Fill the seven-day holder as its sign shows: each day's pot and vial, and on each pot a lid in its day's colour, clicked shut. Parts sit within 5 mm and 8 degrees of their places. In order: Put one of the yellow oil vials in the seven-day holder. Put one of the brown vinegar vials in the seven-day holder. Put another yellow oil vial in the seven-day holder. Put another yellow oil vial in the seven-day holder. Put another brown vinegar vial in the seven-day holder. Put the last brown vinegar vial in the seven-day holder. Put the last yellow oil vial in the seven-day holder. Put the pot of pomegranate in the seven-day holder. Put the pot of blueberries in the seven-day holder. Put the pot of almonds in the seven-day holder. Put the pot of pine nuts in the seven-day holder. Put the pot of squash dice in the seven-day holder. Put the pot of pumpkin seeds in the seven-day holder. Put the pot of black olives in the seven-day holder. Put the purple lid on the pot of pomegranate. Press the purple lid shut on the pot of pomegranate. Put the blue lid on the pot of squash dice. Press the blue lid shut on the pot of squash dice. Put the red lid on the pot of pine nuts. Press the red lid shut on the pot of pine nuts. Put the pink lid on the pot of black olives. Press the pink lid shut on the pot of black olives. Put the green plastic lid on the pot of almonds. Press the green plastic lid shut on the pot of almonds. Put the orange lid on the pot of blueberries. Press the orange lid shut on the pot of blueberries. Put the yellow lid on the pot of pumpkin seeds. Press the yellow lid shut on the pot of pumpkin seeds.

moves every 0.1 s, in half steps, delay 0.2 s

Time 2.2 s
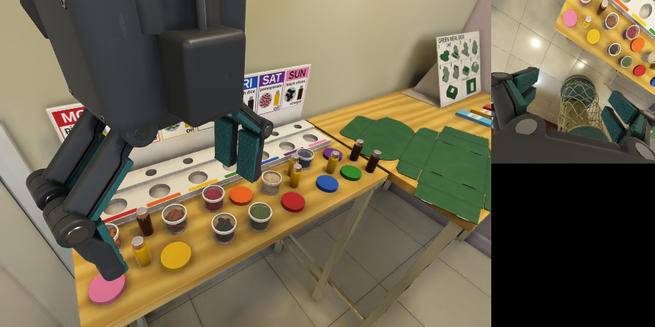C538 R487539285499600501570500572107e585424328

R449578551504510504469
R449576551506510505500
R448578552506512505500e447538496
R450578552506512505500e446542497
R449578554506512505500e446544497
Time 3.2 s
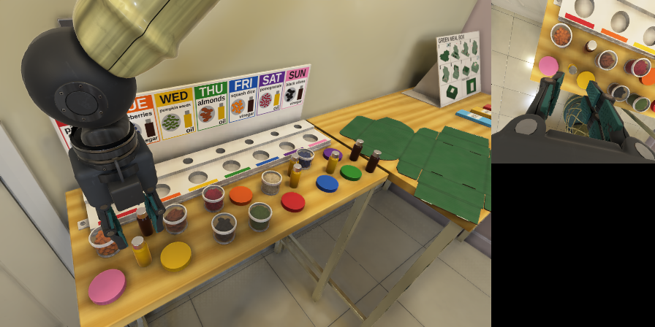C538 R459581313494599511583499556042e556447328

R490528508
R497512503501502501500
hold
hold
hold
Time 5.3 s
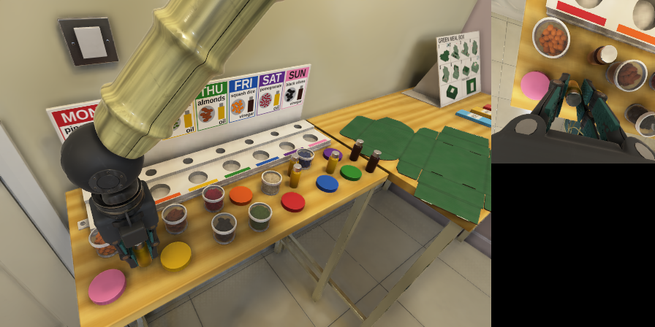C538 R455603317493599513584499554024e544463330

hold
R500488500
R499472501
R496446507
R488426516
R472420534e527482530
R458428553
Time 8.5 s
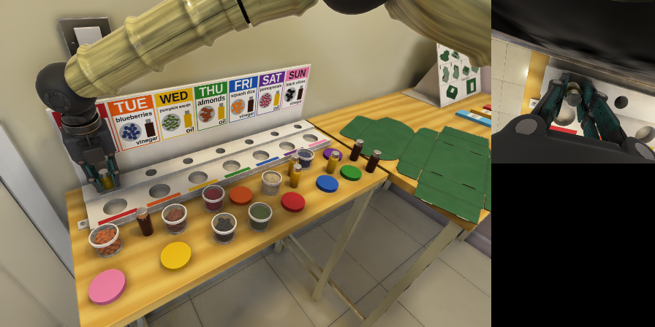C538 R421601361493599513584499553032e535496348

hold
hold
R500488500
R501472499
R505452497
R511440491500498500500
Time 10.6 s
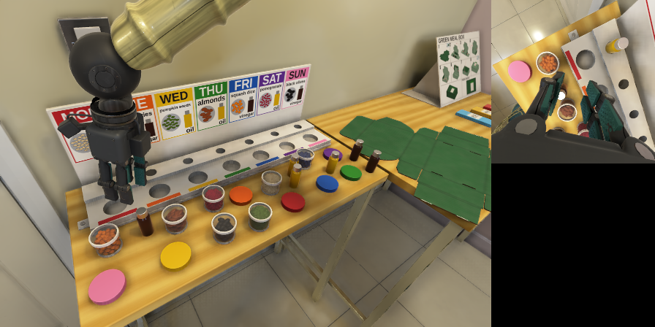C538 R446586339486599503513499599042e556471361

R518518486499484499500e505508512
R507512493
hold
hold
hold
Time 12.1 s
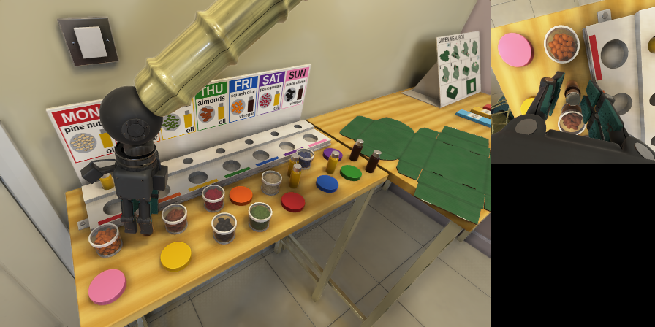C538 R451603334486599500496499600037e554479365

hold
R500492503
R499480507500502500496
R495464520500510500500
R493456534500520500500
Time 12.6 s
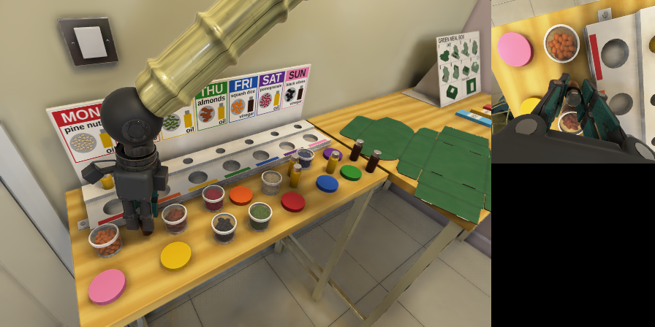C538 R451602335486599500496499600024e555478365

R490462544500528500500e514484502
R488474549500534500500e507492501
R490482550500536500500
R488484549500536500500
R490488547501536499500
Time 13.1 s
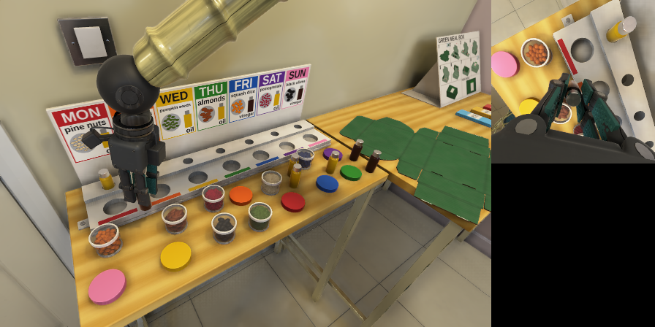C538 R448593346486599503520500598024e557474365

R490490547503536500500
R490492547501536501500
R491492546500534500500e496504499
R493494550500534500500e494508500
R490498553500536500500e491508498
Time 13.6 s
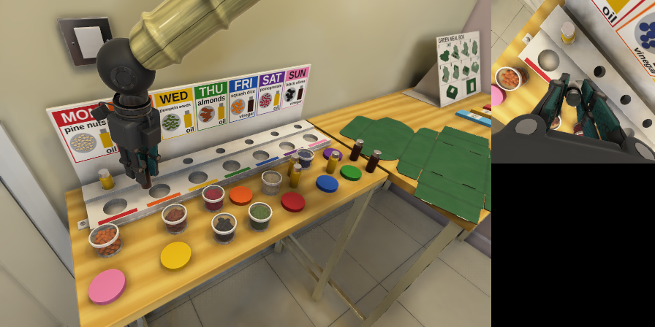C538 R446590359488599508552500586024e556472363

R489502554500536500500e489514498
R489506554503532500500e489518498
R491512537503522500500e489518498
R495514520500512500500e490512499
R499510507500506500500e496506499
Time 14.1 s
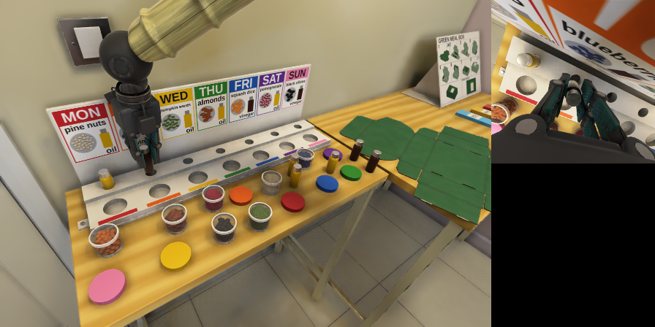C538 R443591374491599512577499564024e553477363

hold
hold
hold
R500506500
R500514500
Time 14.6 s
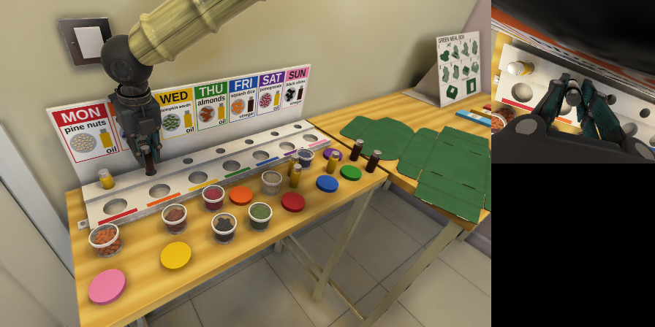C538 R442593375491599512578499562024e553478363

R500524500499500501500
R500530500
R500528500
R500522500
R500514500
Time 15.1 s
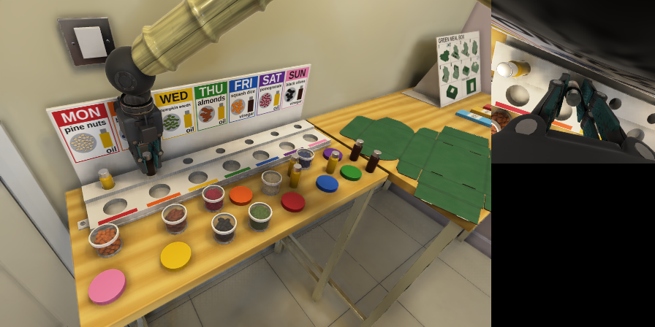C538 R442599375491599511578500562024e551481363

R500508500500500500518
hold
hold
hold
hold
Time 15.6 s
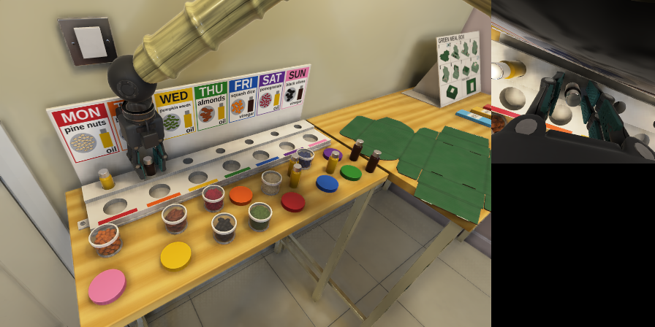C538 R442601375491599511578500562042e551483363

hold
R500488500
R501472499
R504446498e517470502
R511430499500500500494e526460504
R537442501500504500500e539448505
R566466498500508500500e547440507
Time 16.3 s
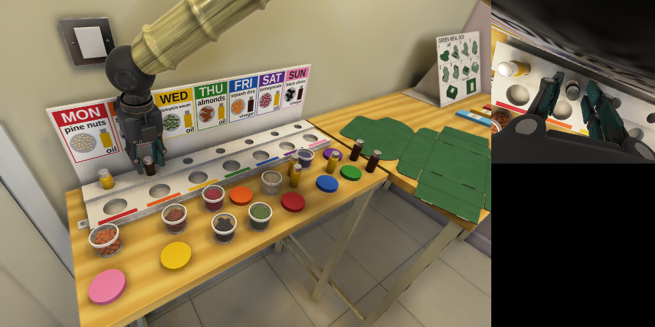C538 R443593375491599511578500562042e554476364

R591484498500512500500e557432508
R606494498499514499500e560434508
R612498498500514497500e563438505
R612498498500516497500
R612498498499518499500
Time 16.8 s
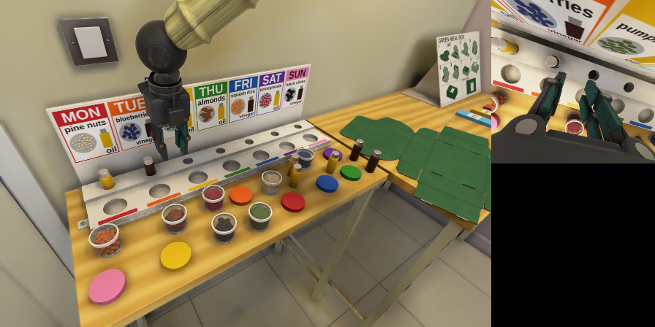C538 R462586375491599512583501555036e566462365

R610500500499518499500
R610500500500518497500e555448493
R612500498500518497500e555450490
R612500498500516497500e553452486
R612500498500516497500e553456483
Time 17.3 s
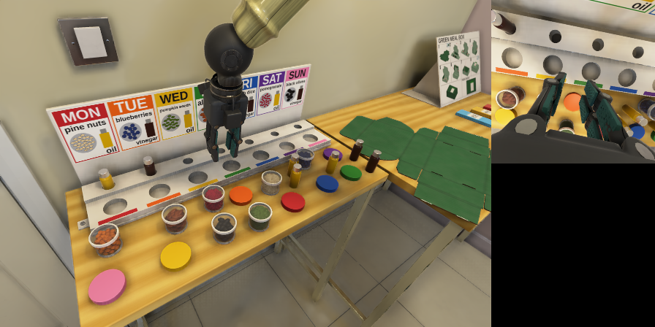C538 R495586375493599513592501540036e586443363

R612498498501516499500e551458482
R609500498501516499500e550460480
R600504499499514499500e540468482
R585512498499510499500e527478484
R555516501500506497500e509490490
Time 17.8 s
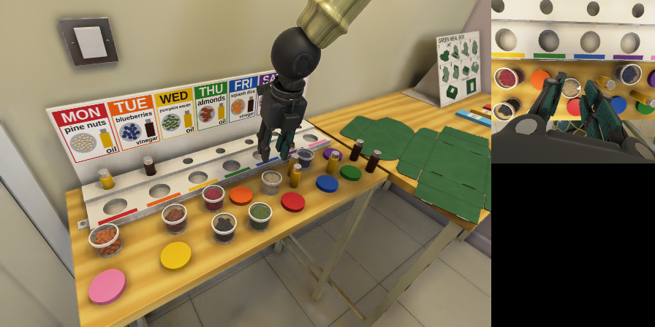C538 R523586375495599514596501527036e597433358

R528518501500504497500e494500495
R508512500e493502499
Re496502502
hold
R500498500
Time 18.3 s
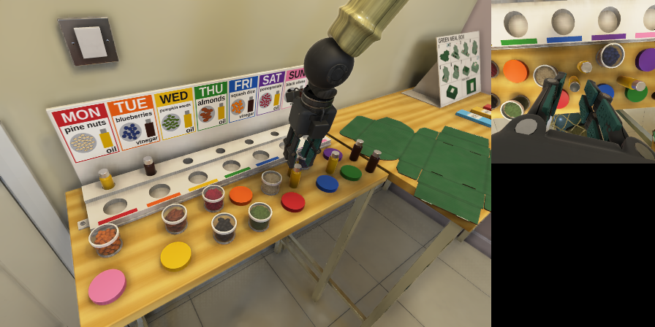C538 R536590375496599514598500522036e600430356

R500500500500502500506
R501500501500510500500
R503500503500518500500
R503498503500522500500
R503498503500520500500
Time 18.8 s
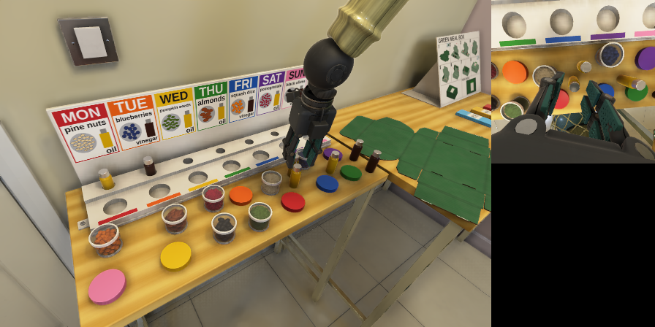C538 R537590375497599514599500517042e599430355

R501500501500512500500
hold
hold
hold
R501508499
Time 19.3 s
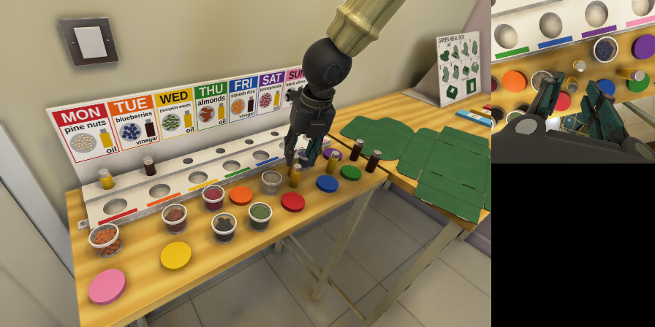C538 R537590376499599514600501505042e598429353

R501520499e480510501
R500536500501500499500e466518502
R500546500
R500544500
R500536500
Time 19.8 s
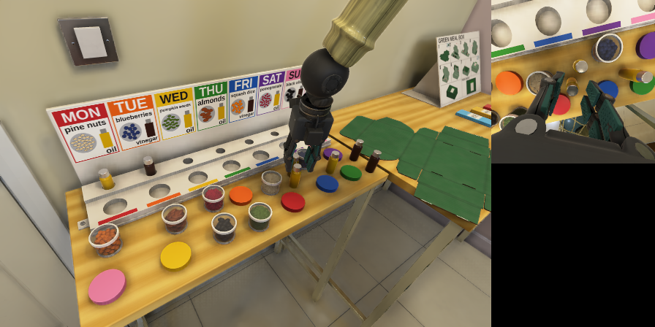C538 R537596376499599514600500505042e593431353

R500524500
R501514499500500500479
R501508499
R500504500
hold
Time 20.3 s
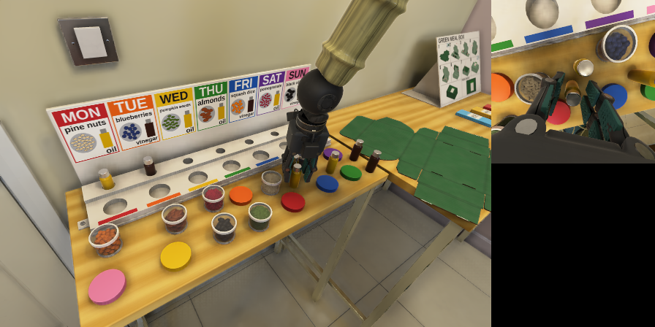C538 R537603376499599514600500505024e584436353

hold
R500500500501500501495
hold
hold
R499490499
R499474499
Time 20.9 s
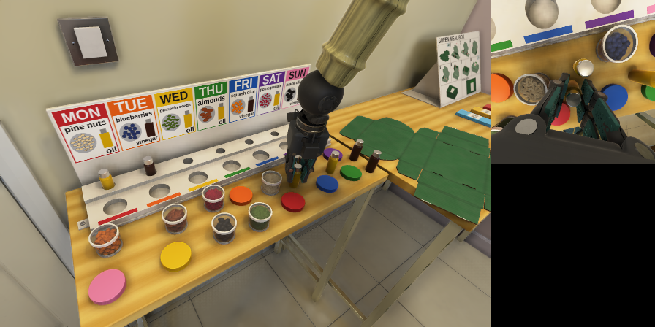C538 R537603376499599515600500505024e584436352

R497448500500498500500e559474515
R495426503499494499500e580468521
R482410511497488500500e589468521
R467408516500484500500e582478525
R443430527500484500500e550502534
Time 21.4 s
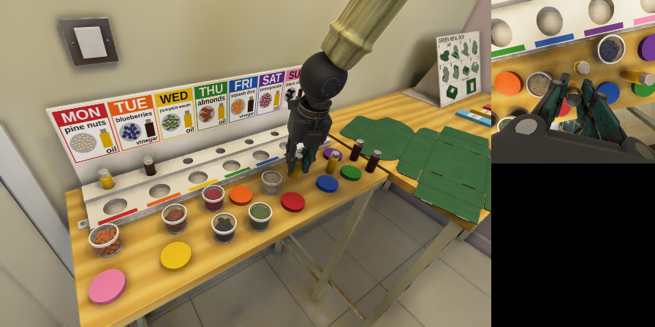C538 R537593376499599515600500507024e594431354

R424458540500484500500e511524542
R409490547500482500500
R404510551500480500500
R405518549501480501500e453560546
R405520549500482503500
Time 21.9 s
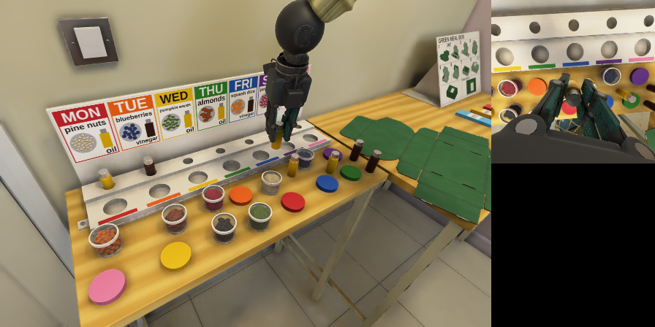C538 R520577385497599514597500522024e604433363

R406526548500482503500
R409534547501482501500
R420542538501484501500e448566528
R438546530501488501500e456560525
R464540519e471540514
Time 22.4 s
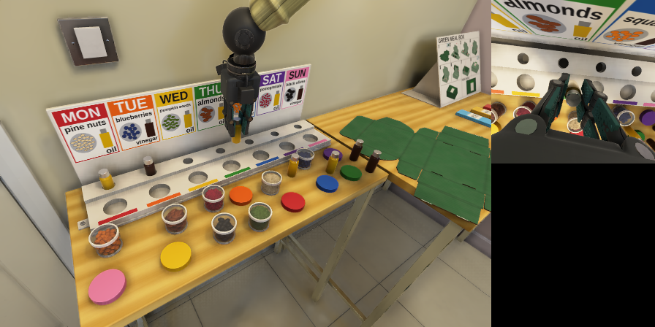C538 R495584398495599513592499539024e590451375

R485528508502496504500
R496514499
R501504499500500500500
hold
hold
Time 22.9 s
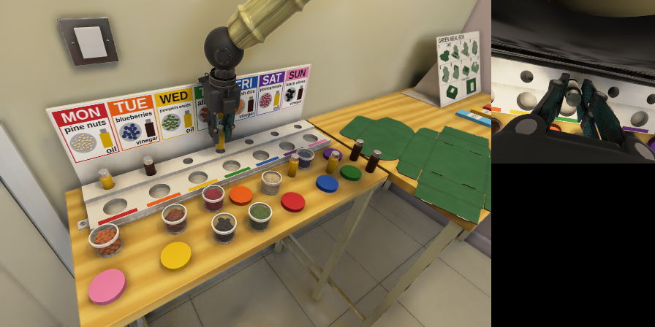C538 R486592403493599513589500545024e583461379

R499508499
R499516499501500499500
R500524500
R500528500
R501528499
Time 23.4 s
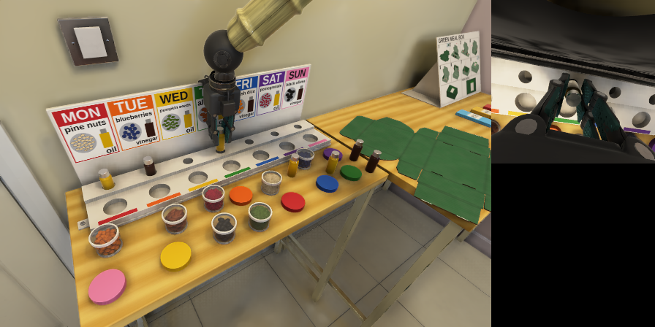C538 R486594403494599513589499545024e581462379

R501524499
R500516500
R500508500501500501518
R500502500
hold
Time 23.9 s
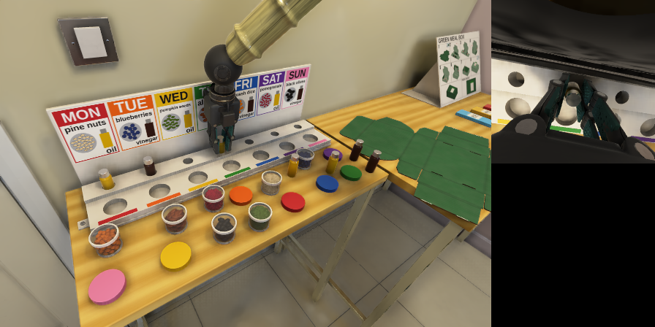C538 R486601403494599513589499545024e578465379

hold
hold
hold
R501488499
R500476500
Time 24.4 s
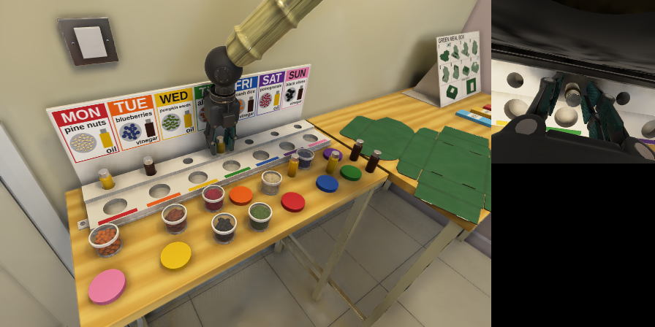C538 R486602403494599514589499545042e578465378

R500452500e523480502
R504436498
R520432496
R539440492500498500500
R566464489e562458502
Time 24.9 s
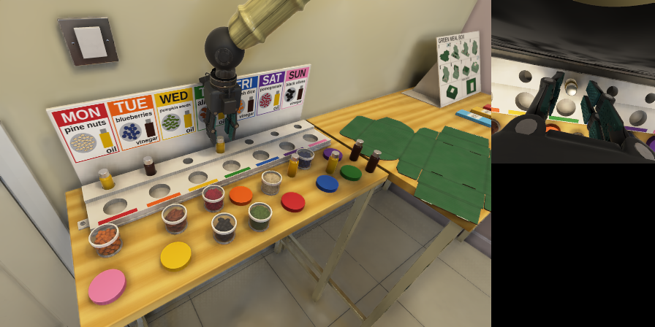C538 R488589403493599514589500545042e585458377

R589488488499498499500
R600502487499496499500
R601504486499496499500
R601502483500496500500e568466502
R601502483500496500500
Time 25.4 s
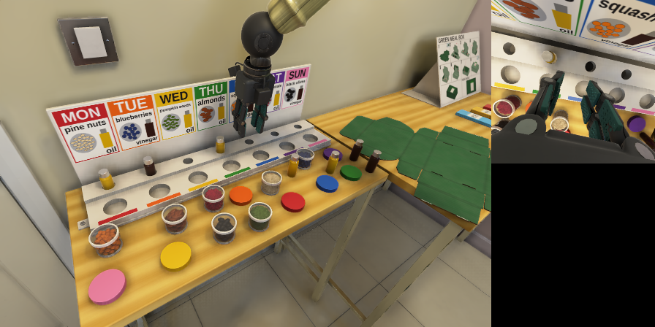C538 R508584400493599513588500547042e599448377

R603504487499496499500
R603504487499496499500e569474495
R600502485499496499500e569476495
R600502485500496497500e568476493
R600502487500496497500e567478491
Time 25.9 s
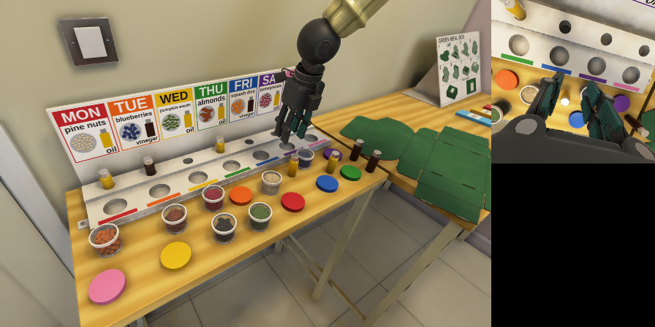C538 R536585396492599513586501551042e618439377

R597504488e566480489
R586508488500498500500e552484487
R572514489e535488491
R545518492500498497500e511496497
R522516496
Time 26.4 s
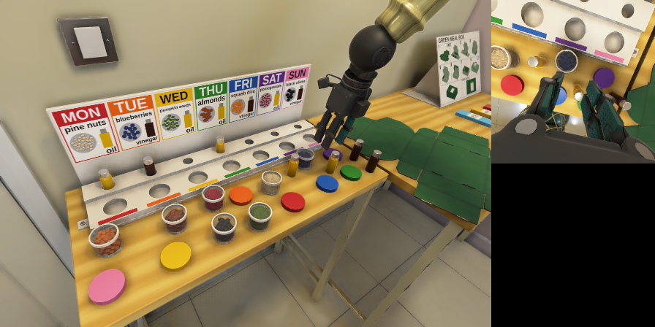C538 R564587393491599512585501553042e637432373

R506510500
hold
hold
R501510499
R503522500
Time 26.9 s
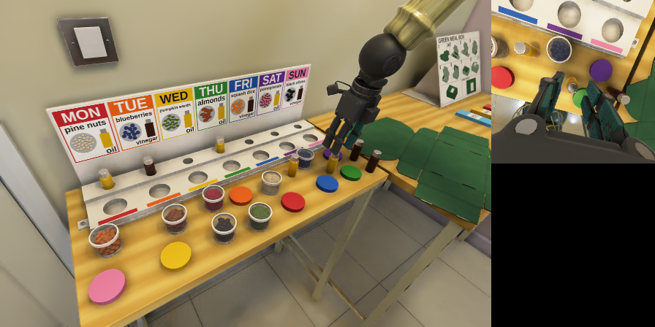C538 R567590392492599512584500554042e637432373

R500536500
R500546500
R499544499e442514505
R499536499e453512504
R500524500
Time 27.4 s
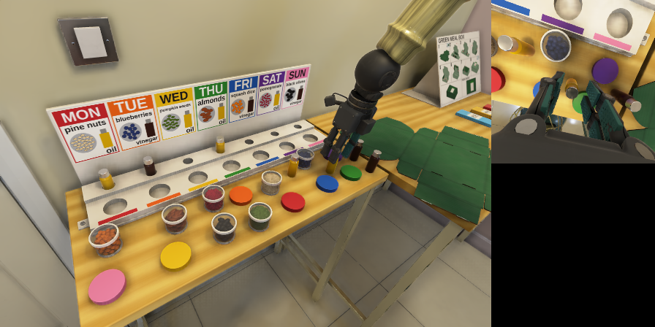C538 R567599392493599512584500554042e627434374

R500514500500500500479
R500506500
R500504500
hold
R499502499500500500495
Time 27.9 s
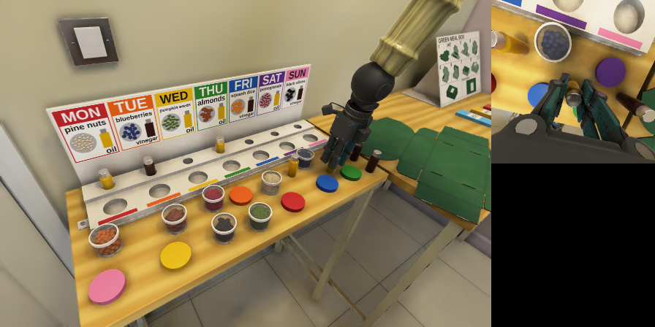C538 R567604393493599512584500554024e619437375

hold
hold
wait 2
R500492500
R499478501
R492456506
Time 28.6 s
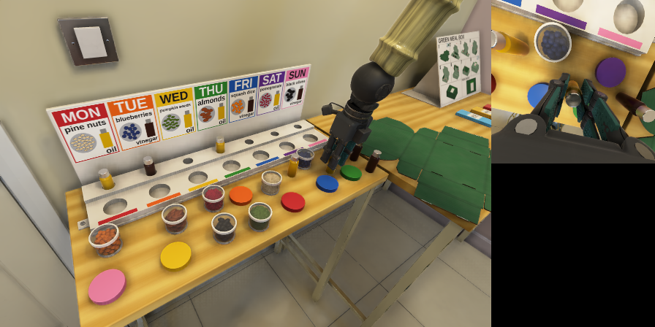C538 R567604393493599512584499554024e619437374

R484442515e576492509
R465440533e572506519
R447450550e547518529
R435468563e516530536
R430486569e488536537
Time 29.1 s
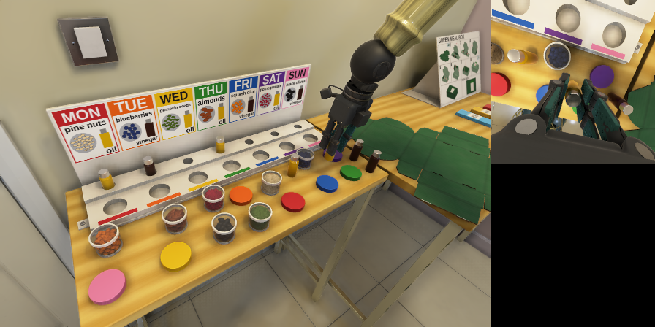C538 R562590398492599512584500554024e636437378

R427498569e472540537
R427504569e466542534
R429506570e461544532
R430508569e461544529
R438510560e460540526
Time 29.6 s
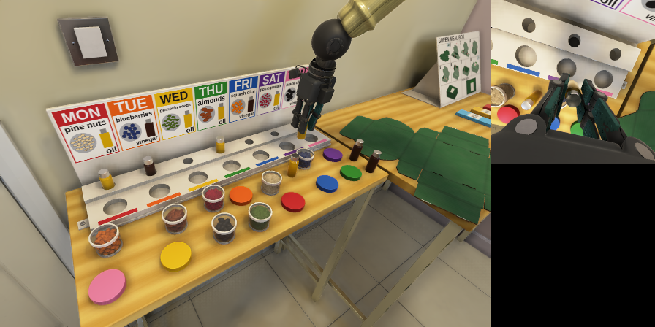C538 R544588415493599512584500554024e631446387

R450516547e464536522
R468518530
R485518514
R496510504
R500502500501500501500
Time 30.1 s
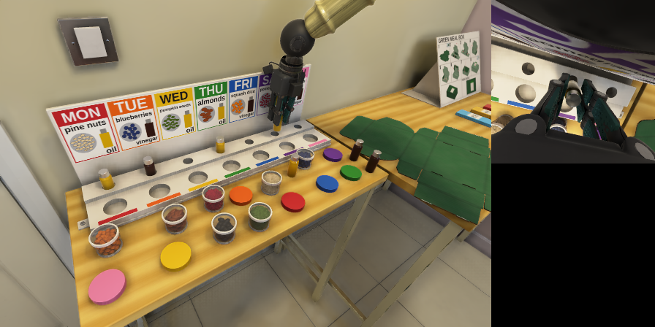C538 R529592430493599512584500554024e620458394

hold
hold
R501506499
R501514499
R501524499
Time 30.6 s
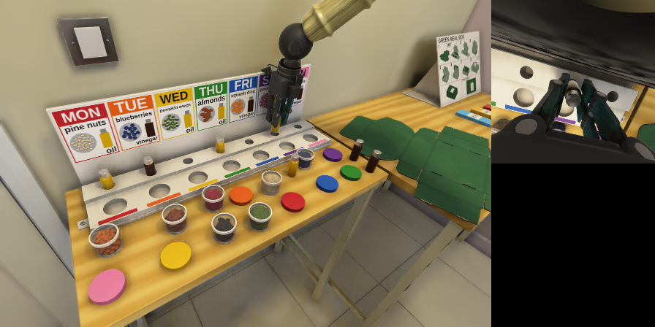C538 R529593430492599512584500554024e620458394

R499530499
R499530499
R499522499
R499512499
R501508499501500501518
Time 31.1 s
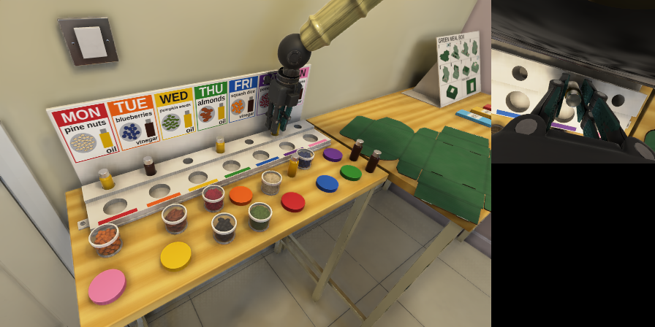C538 R529600430493599512584500554024e617461395

R501504499
hold
hold
hold
hold
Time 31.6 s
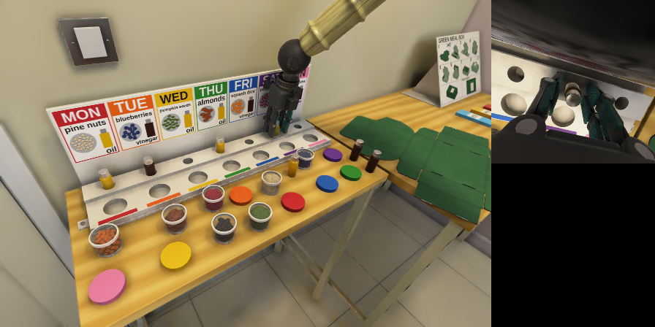C538 R529602430492599513584500554042e616461395

R500488500
R500474500e515492498
R501450499e527482494
R507430495e538468488
R530424487e554458481
R557434478e571454478
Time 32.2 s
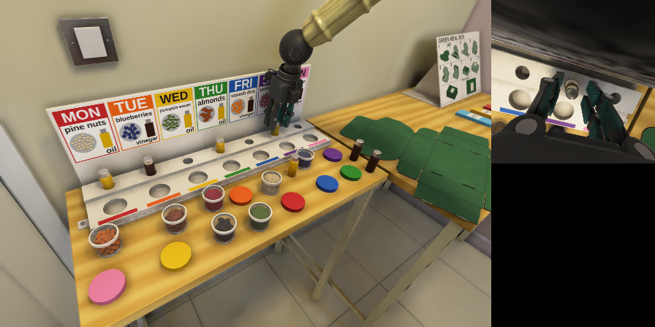C538 R530592430492599513584500554042e621457394

R581458470e578460479
R594484467e580466480
R599500465e574472480
R599506465e571476481
R600508463e570478479
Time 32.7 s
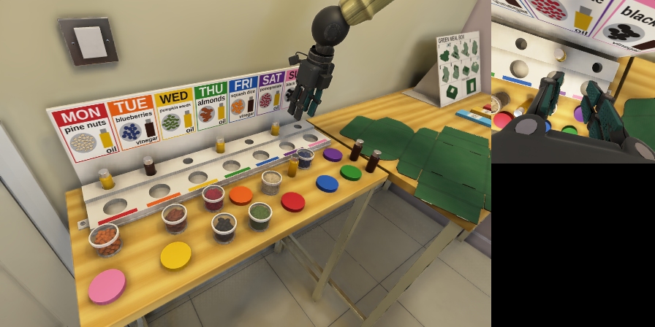C538 R549582423491599513584500554042e638447389

R600510463e568480478
R601510465e568482475
R599510465e567484474
R588514468e555488477
R571518475e537492482
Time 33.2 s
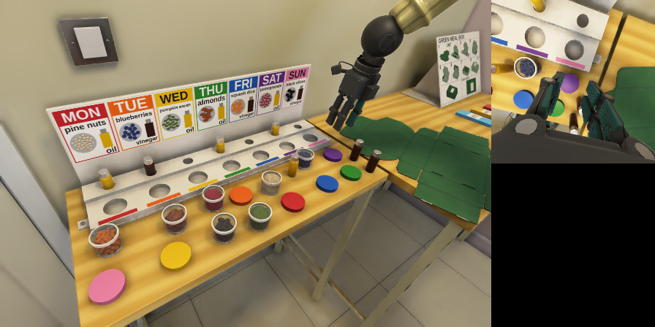C538 R579585413491599513584500554042e662440381

R544520483
R524520492
hold
hold
R500500500
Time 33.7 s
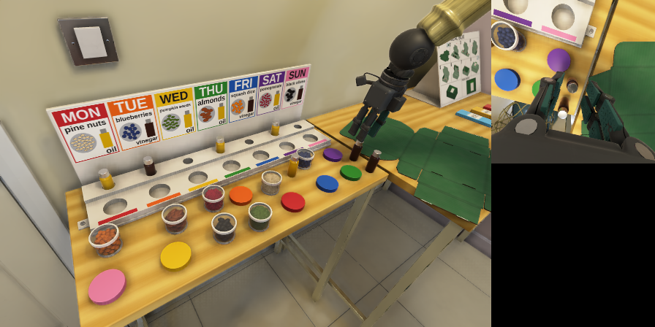C538 R591590409492599513584500554042e667439379

hold
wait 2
R499498499
R497498500
hold
hold
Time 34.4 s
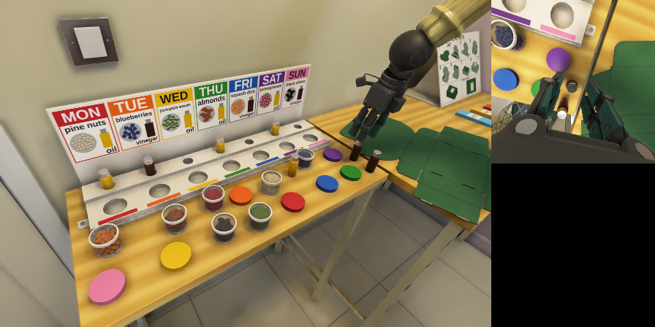C538 R591590409492599513584500554042e666439379

hold
R500508497
R499520499
R500536500e474514520
R500548500e465518525
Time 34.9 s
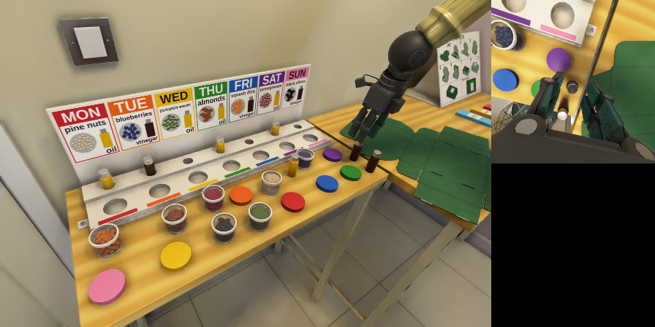C538 R590591409492599513584500554042e666439379

R500546500e457514521
R500536500e463510515
R500524497500500500500e474508509
R500514497500500500479e483504507
R500506500e492502503
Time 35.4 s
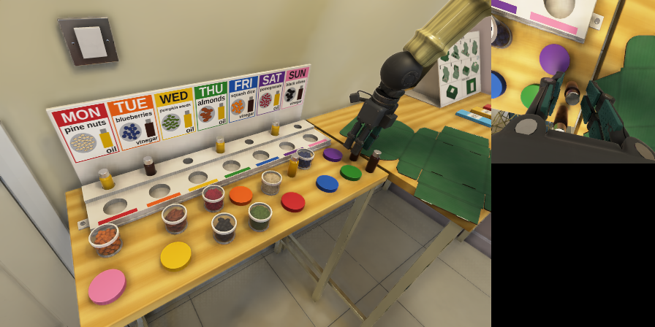C538 R590602409492599513584500554042e656442384

R500504500e493500502
Re497500500
hold
hold
R499502499500500500494
hold
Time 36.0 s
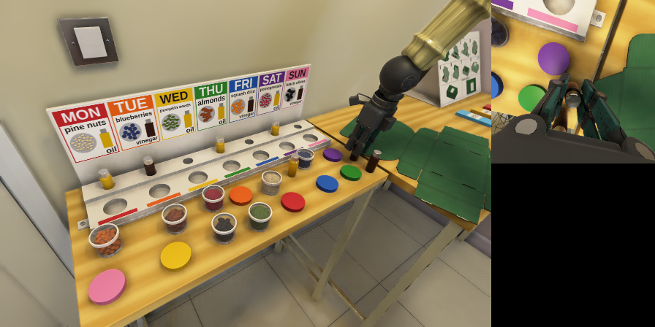C538 R591604409492599513584500554025e654443385

hold
R497490500
R495476503
R480460517
R461452532
